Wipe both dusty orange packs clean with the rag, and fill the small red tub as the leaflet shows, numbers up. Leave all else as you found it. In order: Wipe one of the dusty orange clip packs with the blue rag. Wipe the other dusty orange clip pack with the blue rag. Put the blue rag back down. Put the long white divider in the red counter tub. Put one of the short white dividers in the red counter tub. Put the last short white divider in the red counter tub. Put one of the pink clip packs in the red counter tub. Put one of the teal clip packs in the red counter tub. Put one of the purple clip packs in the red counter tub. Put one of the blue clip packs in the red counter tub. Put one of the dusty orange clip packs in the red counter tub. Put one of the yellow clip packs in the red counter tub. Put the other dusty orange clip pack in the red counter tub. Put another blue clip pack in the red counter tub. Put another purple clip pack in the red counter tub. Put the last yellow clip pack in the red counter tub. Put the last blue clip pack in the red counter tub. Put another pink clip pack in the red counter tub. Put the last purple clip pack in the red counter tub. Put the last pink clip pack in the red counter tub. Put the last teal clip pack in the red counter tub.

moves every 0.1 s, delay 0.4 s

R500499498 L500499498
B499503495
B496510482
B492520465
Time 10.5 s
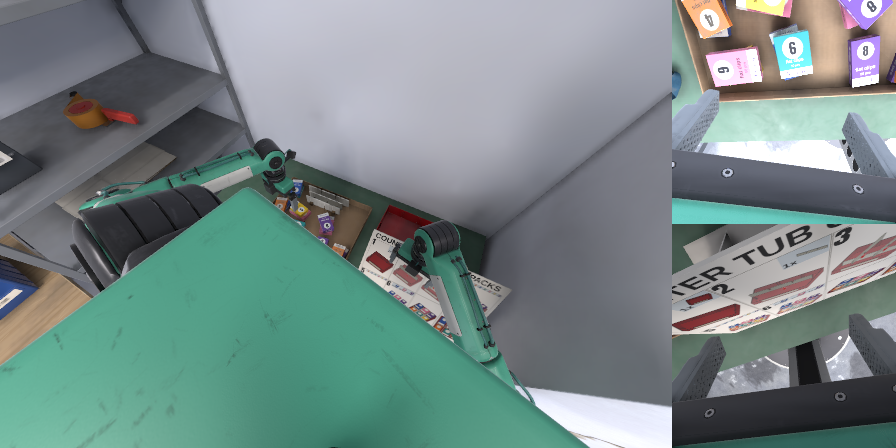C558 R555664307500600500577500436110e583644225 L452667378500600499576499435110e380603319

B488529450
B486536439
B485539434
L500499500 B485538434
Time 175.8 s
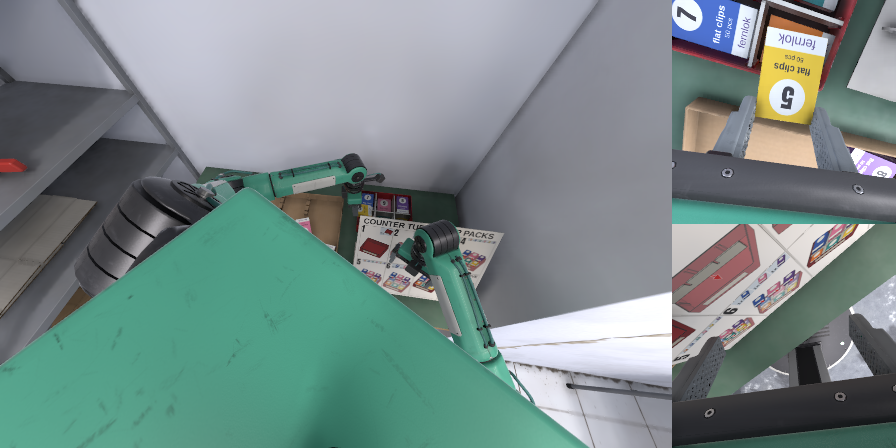C558 R555663307500600500577500436110e582643225 L522681379510600499489500401048e429619346

L541498499503539502500
L541497499503539501500
L541497499503539501500
L539498499503538500500
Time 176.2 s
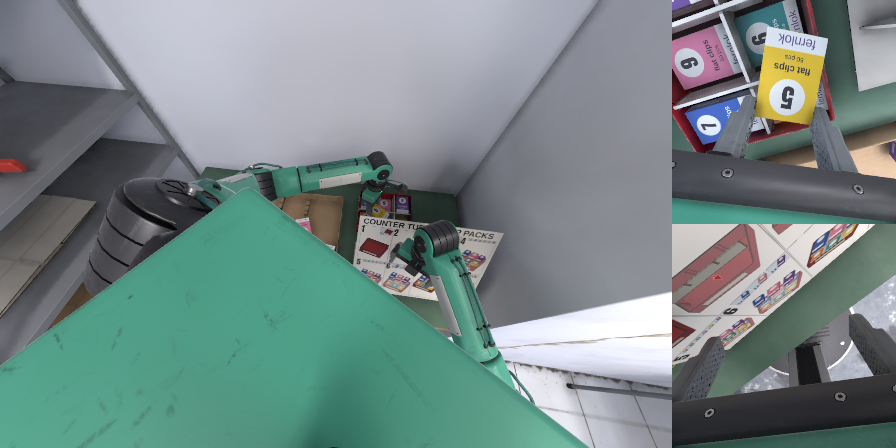C558 R555663307500600500577500436110e582644225 L539681379504600496436500423048e447618352

L537498499503536500500
L529498499502529500500
L521498499502520499500
L510498499501510499500
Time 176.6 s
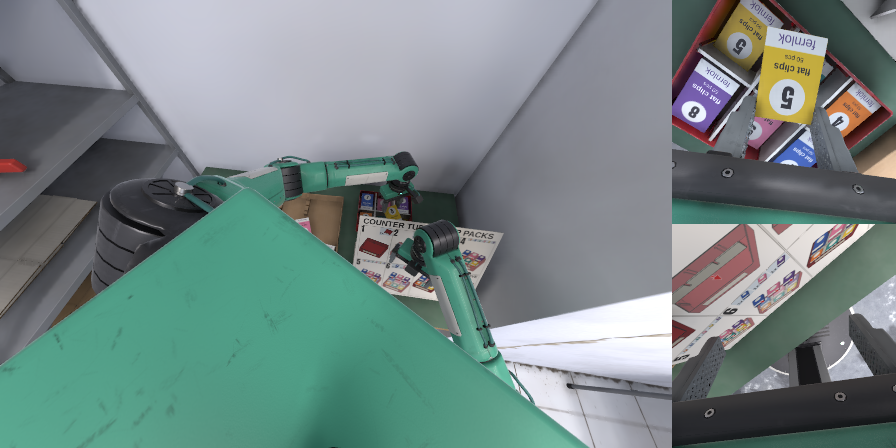C558 R555663307500600500577500436110e582644225 L556680379500600498404499471048e466614355

hold
hold
hold
hold
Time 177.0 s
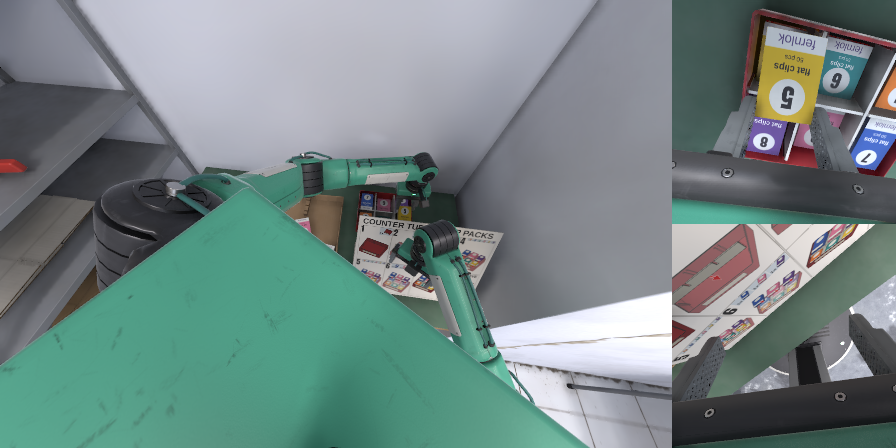C558 R554663307500600500577500436110e581644225 L568680380500600501401500513048e479610354

hold
L500507498
L500516498
L500525498500499500500
L501527498
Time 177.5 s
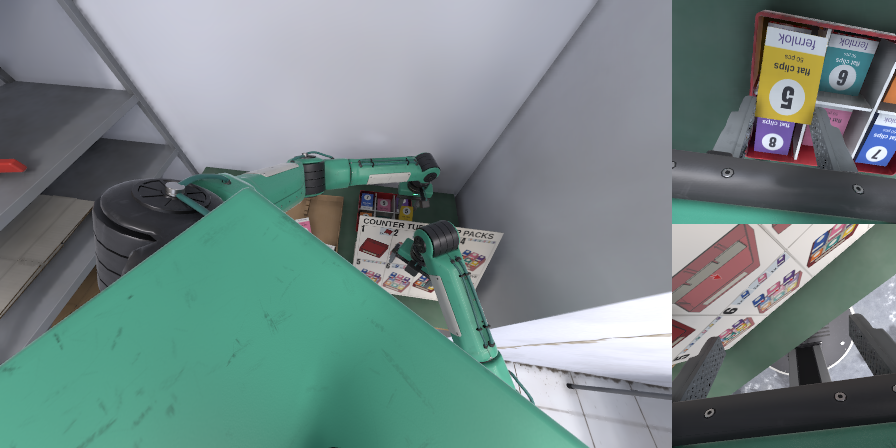C558 R555663307500600500577500436110e582644225 L569680380500600502401500516048e480610354

L500522497501499500500
L499514497501499500510
L499506497500500499509
L499501498500500500500
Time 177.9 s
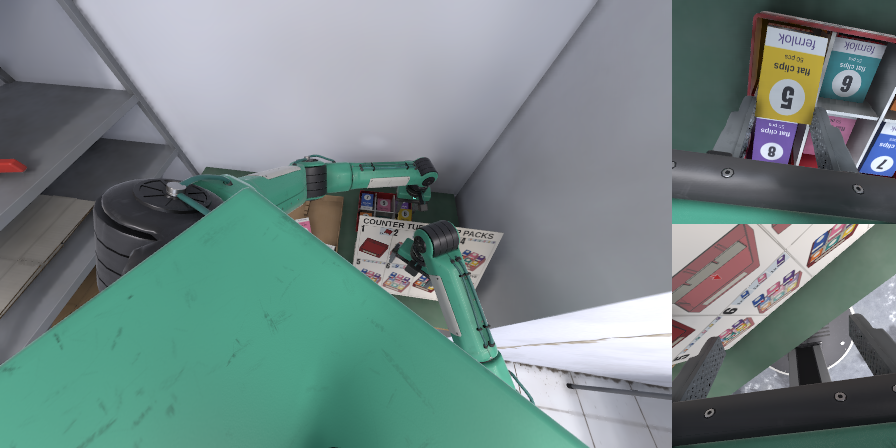C558 R555663307500600500577500436110e582644225 L570686380500600501401500515048e481612352

hold
hold
hold
L500488499
